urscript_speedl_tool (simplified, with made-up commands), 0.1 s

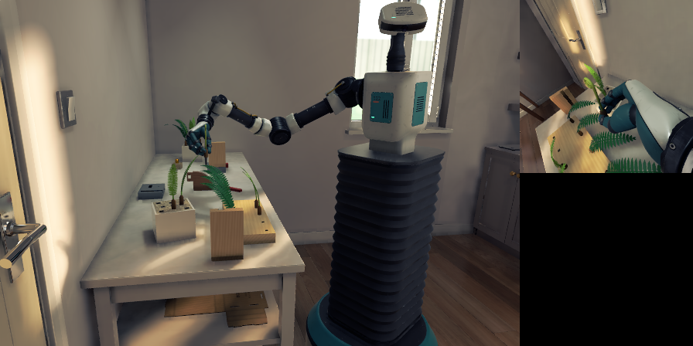R -194 253 1251, 45 66 -60, -79 -2 -61, 8, tips 15 34 124, 24 57 125, 6 58 125, -10 43 56, -22 42 51. Base. Camera 1269, 0 26 97, 100 -1 0

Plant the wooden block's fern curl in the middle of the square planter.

speedl(in_tool([-0.010, 0.010, 0.001, 0.00, 0.00, 0.00]), a=5)
rq_move(255)
set_thumb([0.000, 0.000, 0.000])
set_index([0.000, 0.000, 0.000])
set_middle([0.000, 0.000, 0.000])
set_ring([0.000, 0.000, 0.000])
set_little([0.000, 0.000, 0.000])
set_base([0.180, -0.096, 0.08])
